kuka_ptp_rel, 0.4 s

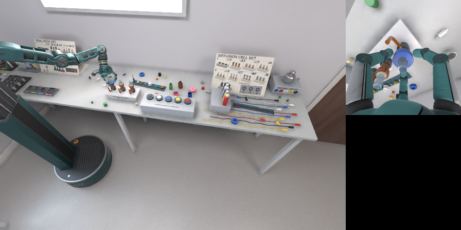R joints -30 48 39 -34 -109 -61, 538 198 126, 0 0 -100, 7 100 0, 51, tips 0 -35 153, 29 17 152, -29 17 153. Torso joints 835. Base. Camera 866 -908 986, 9 61 -79, 98 -18 -3

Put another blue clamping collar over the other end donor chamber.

PTP_REL {A1 -0.08, A2 -2.94, A3 6.78, A4 -0.55, A5 -1.40, A6 -0.93}
GRIP(60.5)
SET_thumb({thumb_x 0.0, thumb_y -3.4, thumb_z 0.1})
SET_index({index_x 3.7, index_y 1.6, index_z 0.1})
SET_middle({middle_x -3.4, middle_y 1.6, middle_z 0.1})
